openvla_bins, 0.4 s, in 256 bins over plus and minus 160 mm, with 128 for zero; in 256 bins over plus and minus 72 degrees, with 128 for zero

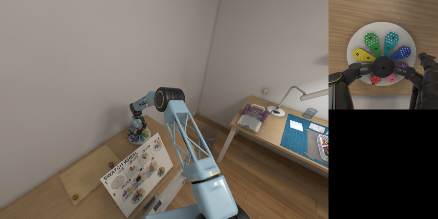R -226 203 1186, -4 80 60, -66 43 -62, 46, tips 0 -36 159, 30 96 176, 0 33 161, -30 102 174. Base. Camera 1756, 0 -78 -63

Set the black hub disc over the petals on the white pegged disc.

128 136 135 128 128 128 53 128 128 128 128 128 128 128 128 128 128 128 128 128 128 128
